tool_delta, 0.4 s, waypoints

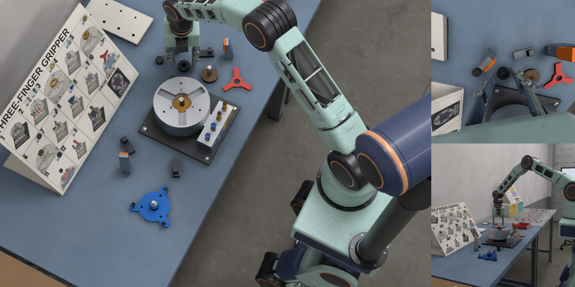R -75 1806 1031, 0 100 0, 100 0 5, 48. Base. Camera 1849, 1 92 39, 100 -1 0

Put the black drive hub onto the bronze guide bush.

R500500512500500499500 B500500500
